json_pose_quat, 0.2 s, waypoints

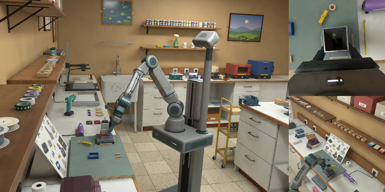R 561 -98 89, 44 -18 -88, -37 -93 0, 73. Camera 1354 1406 737, -57 -79 -23, -82 58 4
{"arm": {"position": [0.561, -0.098, 0.089], "rotation": [0.047, 0.953, -0.181, 0.237], "gripper": 0.073}}

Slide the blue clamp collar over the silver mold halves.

{"arm": {"position": [0.540, -0.089, 0.111], "rotation": [0.046, 0.953, -0.182, 0.238]}}
